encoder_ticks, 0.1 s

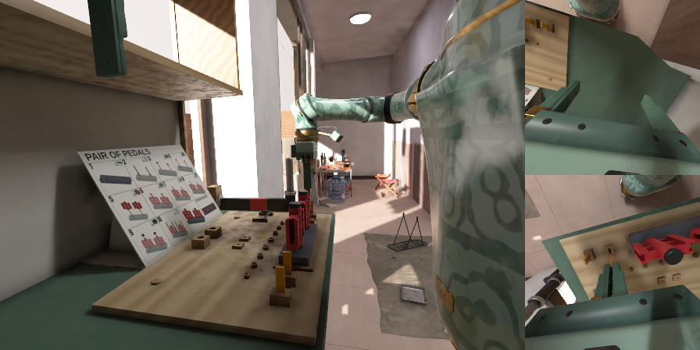R joints 126 91 -115 125 125 -109 73, 367 -411 939, 1 1 -100, 5 100 1, 4. L joints 136 51 -99 101 163 -131 99, 460 268 1141, 0 0 -100, 0 100 0, 110. Torso joints 269. Base. Camera 299 397 1078, 24 -96 -13, -97 -24 -5
3477,3078,742,3475,3472,807,2878,4,3594,2632,919,3199,3900,562,3170,110,269,0,0,2048

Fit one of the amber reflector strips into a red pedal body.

3511,3028,801,3494,3595,712,2990,0,3593,2632,919,3199,3900,562,3170,110,269,0,0,2048
